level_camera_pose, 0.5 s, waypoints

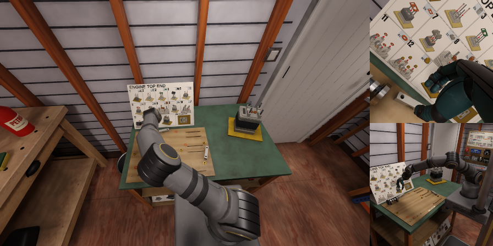R -168 626 524, 0 100 0, -3 0 100, 32, tips 13 17 104, 20 62 105, 5 62 105. Base. Camera 745, 0 76 65, 100 0 0
R458657381500600500497500600032t500500500i500500500m500500500 B500500500

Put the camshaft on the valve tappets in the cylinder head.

R443664379500600500494500600032
